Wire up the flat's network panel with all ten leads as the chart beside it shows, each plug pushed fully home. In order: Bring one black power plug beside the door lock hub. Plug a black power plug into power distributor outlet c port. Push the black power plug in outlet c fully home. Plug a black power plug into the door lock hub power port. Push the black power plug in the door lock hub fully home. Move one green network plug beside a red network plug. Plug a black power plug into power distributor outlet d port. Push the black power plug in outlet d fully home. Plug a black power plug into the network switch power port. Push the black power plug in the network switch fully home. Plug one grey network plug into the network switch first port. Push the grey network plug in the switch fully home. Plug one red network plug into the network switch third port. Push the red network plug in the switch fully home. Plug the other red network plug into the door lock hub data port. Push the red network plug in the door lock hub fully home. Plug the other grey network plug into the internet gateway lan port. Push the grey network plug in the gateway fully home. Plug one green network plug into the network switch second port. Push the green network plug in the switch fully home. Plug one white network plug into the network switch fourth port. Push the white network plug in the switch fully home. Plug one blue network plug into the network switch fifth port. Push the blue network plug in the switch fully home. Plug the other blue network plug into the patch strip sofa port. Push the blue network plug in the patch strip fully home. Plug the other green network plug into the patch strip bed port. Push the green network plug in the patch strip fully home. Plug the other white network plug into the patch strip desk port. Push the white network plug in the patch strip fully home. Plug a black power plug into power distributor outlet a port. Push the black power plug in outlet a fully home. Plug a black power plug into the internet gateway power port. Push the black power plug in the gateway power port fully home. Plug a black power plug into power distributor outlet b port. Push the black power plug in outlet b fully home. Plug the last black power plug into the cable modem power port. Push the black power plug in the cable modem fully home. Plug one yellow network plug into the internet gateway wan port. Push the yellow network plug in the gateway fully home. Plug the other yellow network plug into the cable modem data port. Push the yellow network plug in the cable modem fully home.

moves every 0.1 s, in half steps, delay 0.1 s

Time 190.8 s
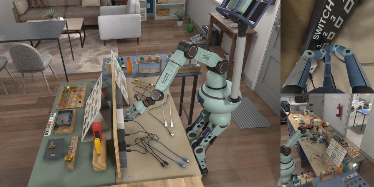C535 R473756557421561494561580504003t500499642i514503645m489508645e570656597

hold
hold
hold
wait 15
R496504499
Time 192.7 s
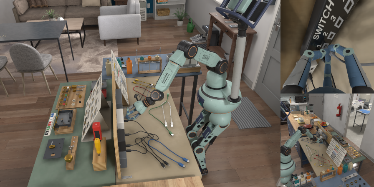C535 R473756557421561494560580504003t500499642i514502645m489509645e570656597

R500504500
R502502500
R506500501
R506500501
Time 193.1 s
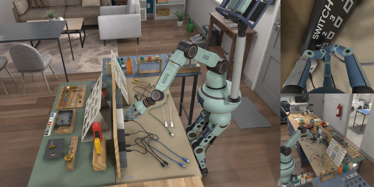C535 R474757557421561494560580504004t500498643i514502645m489508645e571655597

hold
hold
hold
hold
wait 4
